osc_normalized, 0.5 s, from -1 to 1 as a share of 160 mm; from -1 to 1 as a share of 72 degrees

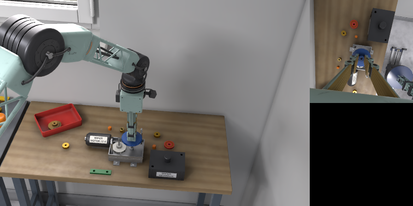R 810 -499 123, 0 0 -100, -100 0 0, 24. Camera -290 -601 1237, 76 1 -65, 6 -100 5

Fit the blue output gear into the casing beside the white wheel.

[0.008, -0.001, -0.031, 0.000, 0.000, 0.000, 1.00]
